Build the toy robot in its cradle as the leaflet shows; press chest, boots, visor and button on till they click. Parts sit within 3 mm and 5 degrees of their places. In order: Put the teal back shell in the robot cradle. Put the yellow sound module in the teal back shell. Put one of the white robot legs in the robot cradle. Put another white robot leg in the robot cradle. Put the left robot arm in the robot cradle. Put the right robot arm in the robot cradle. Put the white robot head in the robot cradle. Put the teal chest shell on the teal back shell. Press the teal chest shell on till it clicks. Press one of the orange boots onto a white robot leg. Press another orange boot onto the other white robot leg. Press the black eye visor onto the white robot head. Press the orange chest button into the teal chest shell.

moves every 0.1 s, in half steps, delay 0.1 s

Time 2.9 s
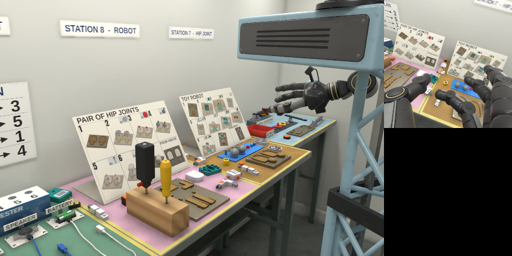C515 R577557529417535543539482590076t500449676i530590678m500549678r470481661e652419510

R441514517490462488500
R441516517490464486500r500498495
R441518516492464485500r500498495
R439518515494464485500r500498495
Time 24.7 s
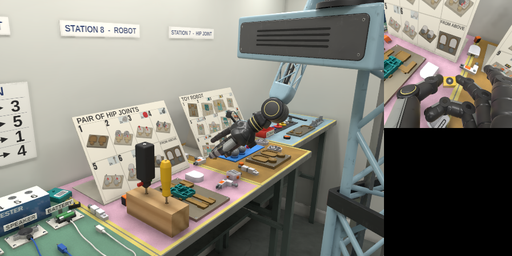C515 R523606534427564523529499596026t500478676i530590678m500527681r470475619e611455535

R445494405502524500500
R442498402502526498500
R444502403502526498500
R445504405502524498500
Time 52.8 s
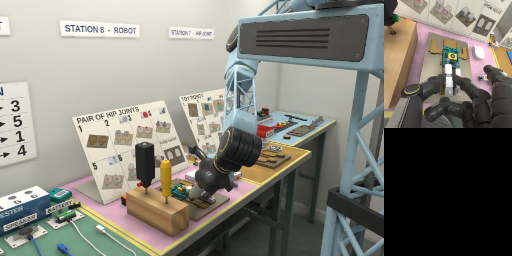C515 R507614470466572561564469571012t500483676i530590678m500519680r470475619e548504525

R498506500502504498500
R498504500502504498500
R498504498502504498500
R498504498502504498500
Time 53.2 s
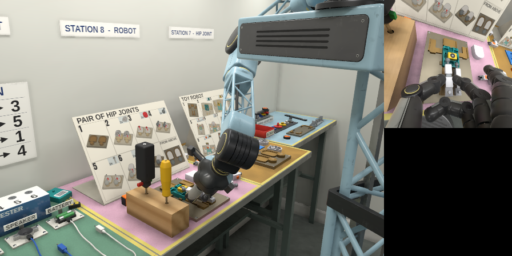C515 R507615470469571563565467569012t500483676i530590678m500519680r470475619e547507523

R498504498
R498504500502504498500
R500504500
R498504500502504498500
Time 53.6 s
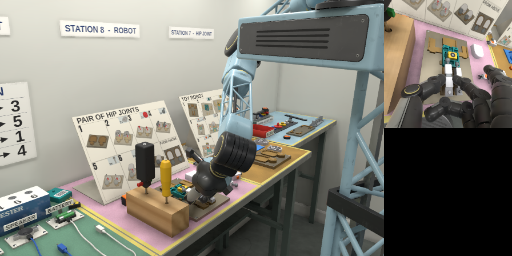C515 R506616470471571565566466567012t500483676i530590678m500519680r470475619e547509522

R498506500
R498506500502502500500
R500506500502502500500
R502506498
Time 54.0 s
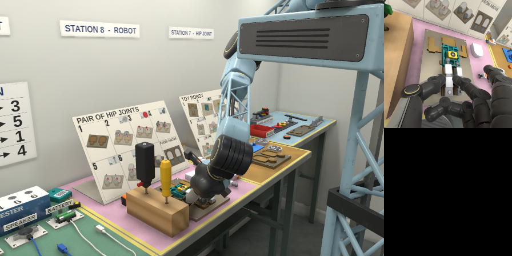C515 R506617470473570566567465565012t500483676i530590678m500519680r470475619e546511521

R500508498
R500508500
R500506500
R500506500
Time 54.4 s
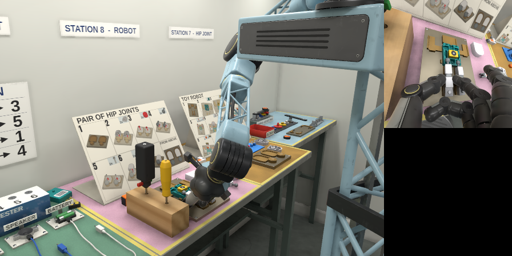C515 R506618470473570567568464565012t500483676i530590678m500519680r470475619e546512521

hold
hold
hold
Rt500487499m500504500
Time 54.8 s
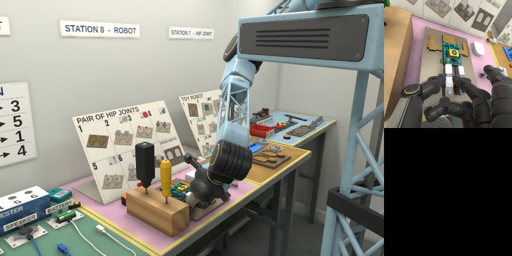C515 R506619470473570567568464564012t500483676i530590678m500519680r470475619e546513521

Rt500490497m500506500
Rt500492496m500507500
Rt500490499m500503500
Rt500495502m500499499
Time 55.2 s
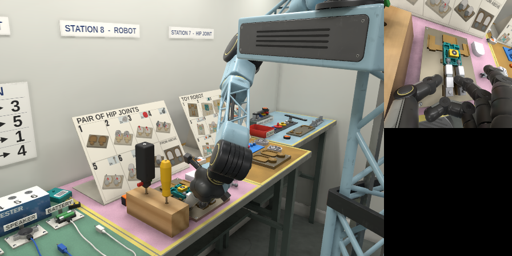C515 R506619470473570567568464565028t500474673i530590678m500525680r470475619e546513521

Rt500496503
Rt500498504m500498499
Rt500500502
Rt500502501m500497499
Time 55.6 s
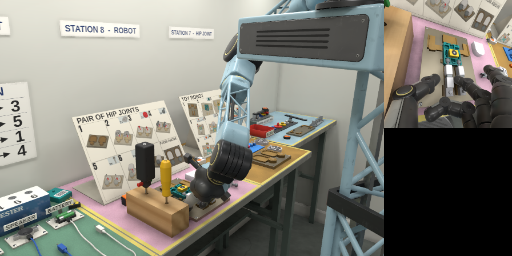C515 R506619470473570567568464565030t500470676i530590678m500523679r470475619e546512521

Rt500502500m500496499
Rt500503499
Rm500495498
R500498500t500501499
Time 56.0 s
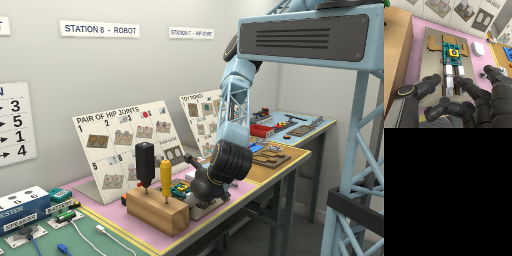C515 R506619470473570567568464565026t500472676i530590678m500522679r470475619e546512521

R500488500t500499500
R500474500m500497500
R500464500m500500501
R502462502m500503501
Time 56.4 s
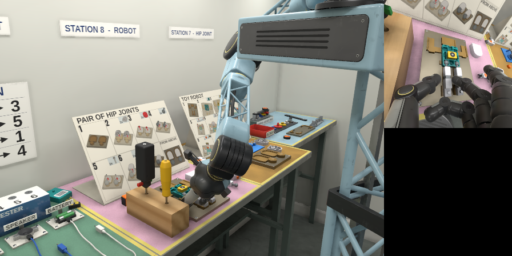C515 R506614470473570567567464565023t500472676i530590678m500519678r470475619e546510522

R505468509500494500500m500503500
R510476516500488502500m500503500
R513484520497480504500
R517488525497474506500
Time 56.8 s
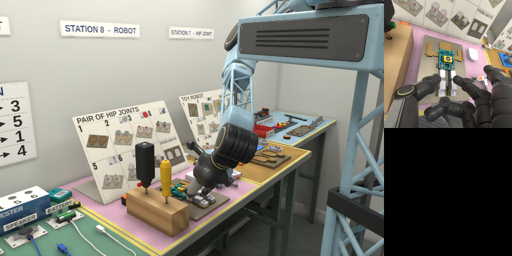C515 R508609472467570563562466570027t500472676i530590678m500522678r470475619e547501526

R518492527495468505500
R520492529495464505500
R520494531493462505500
R520496529493462505500
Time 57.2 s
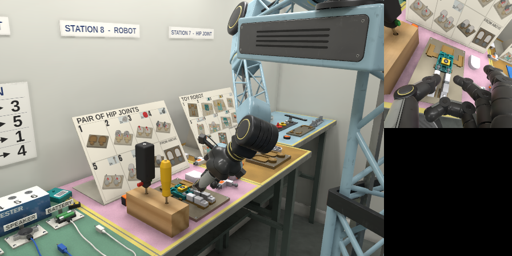C515 R511607478449570551544470585027t500472676i530590678m500522678r470475619e550484530

R520496529491462505500
R520498529491462503500
R520498531491462503500
R518500531491462503500
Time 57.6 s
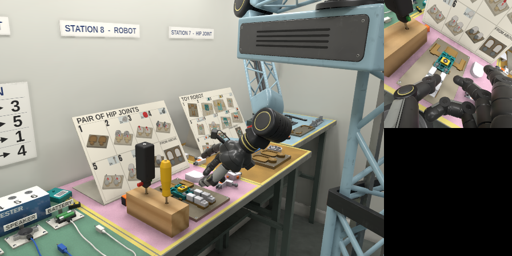C515 R515607484436570531520476595027t500472676i530590678m500522678r470475619e555468533

R518500531491460503500
R516500531491460503500
R516500531490462501500
R516502531490462501500
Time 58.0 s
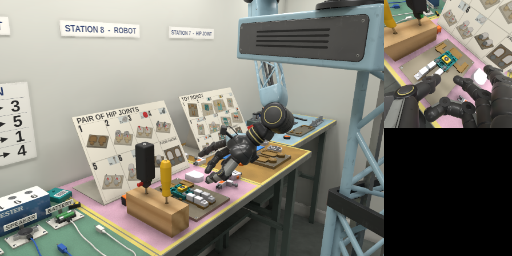C515 R518607489429570508492481598027t500472676i530590678m500522678r470475619e561455534

R516504531490460501500
R515504533492460501500e509468497
R515504533492462499500
R512504530490462499500
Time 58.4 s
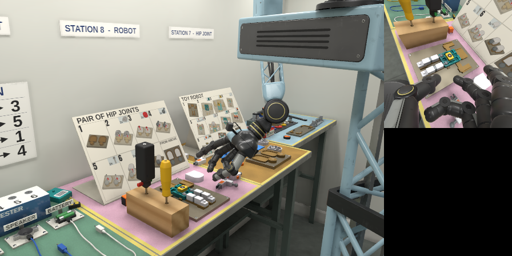C515 R522607495430570484465487593027t500472676i530590678m500522678r470475619e564448534

R513506532490462497500
R513508532492462497500
R512508530492462497500
R512508530492462497500
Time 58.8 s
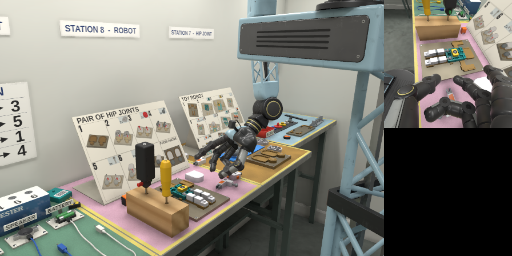C515 R526609501439569461441493580027t500472676i530590678m500522678r470475619e557446532

R510510528492464497500
R510510526493468495500
R509512522495474495500
R507512519496478497500
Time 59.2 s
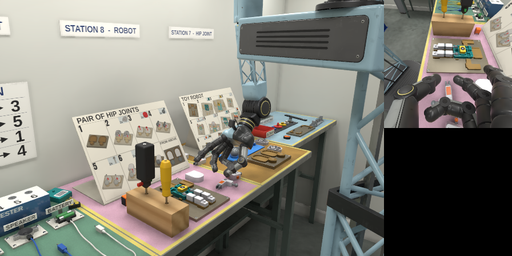C515 R529611506452569445423498564027t500472676i530590678m500522678r470475619e545450529

R508514517498482498500
R508516515498488498500
R505516509498494500500
R502516502
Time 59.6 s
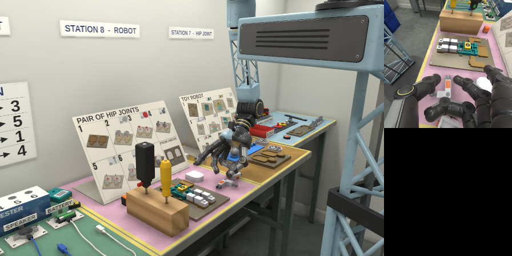C515 R530614509459568439417500556027t500472676i530590678m500522678r470475619e541455528

R500510502
hold
R500500500
hold
Rt500497500i500501498m500506500
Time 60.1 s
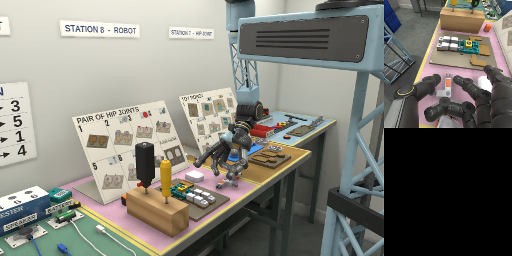C515 R530615509459568439417500556027t500472676i530590678m500522678r470475619e541457528

Ri500497500
Rt500498500i500495501
Ri500492502
hold
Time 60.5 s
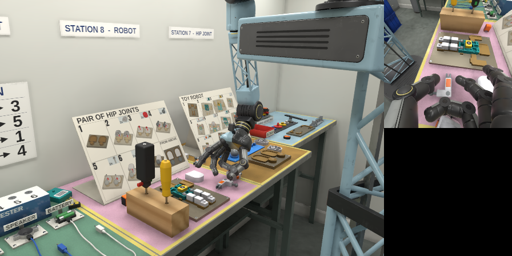C515 R530615509459568440418500557035t500469676i530586679m500528678r470475619e541457528

Ri500494501
Ri500495501
Ri500495500
Ri500495500
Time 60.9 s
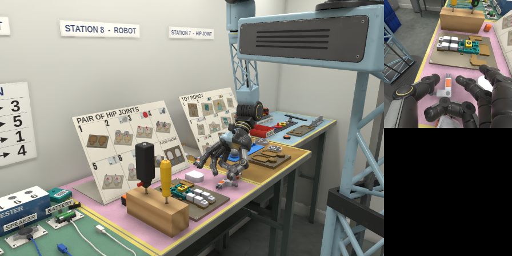C515 R530615509459568440418500557035t500469676i530579680m500528678r470475619e541457528

Ri500495500
Ri500495500
Ri500495500
Ri500495500
Ri500495500
R498506500i500495499
R496514499502500500500i500495499
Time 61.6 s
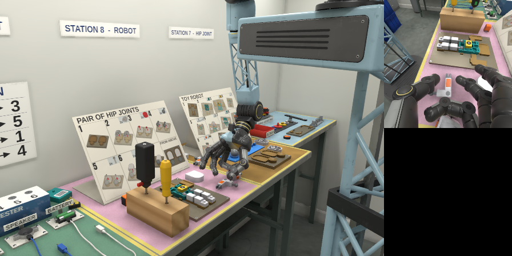C515 R530615509459568440418500557035t500469676i530569680m500528678r470475619e541457528

R494524499i500495499
R496528499i500495499
R498526500
R500520500
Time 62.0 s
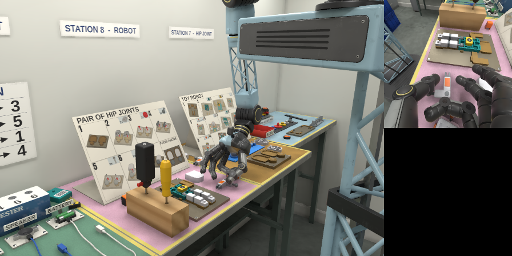C515 R529620509459568440417500556035t500469676i530562678m500528678r470475619e541462528

R502514500
R500510500
hold
hold
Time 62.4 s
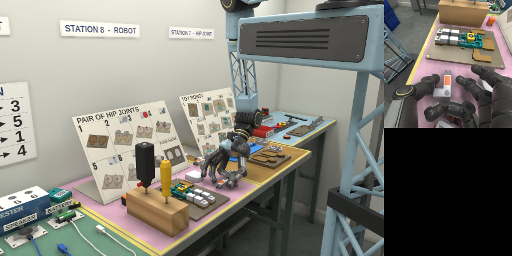C515 R529623509459568440417500557035t500469676i530561678m500528678r470475619e541464528

hold
Rt500514500m500493501
hold
Rm500492500
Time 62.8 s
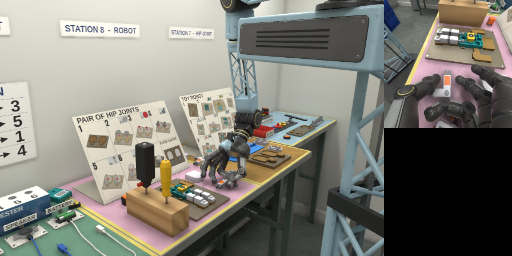C515 R529623509459569440418500557023t500478676i530561678m500524679r470475619e541464528

Rm500491499
hold
Rt500503499m500490498
Rt500504499m500489498
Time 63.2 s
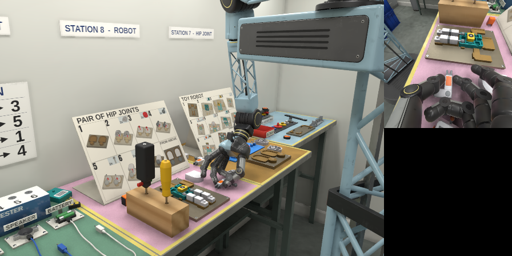C515 R529623509459569440418500557014t500482676i530561678m500519679r470475619e541464528

Rt500506498m500489497
Rt500508497m500487496
Rt500509496m500486494
Rt500511496
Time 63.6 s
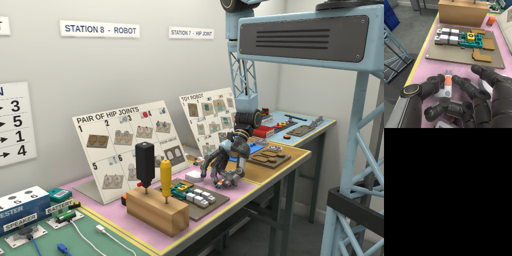C515 R529623509459569440418500557013t500482676i530561678m500518680r470475619e541464528

hold
R500498500
R500488500
R500476500e504474501
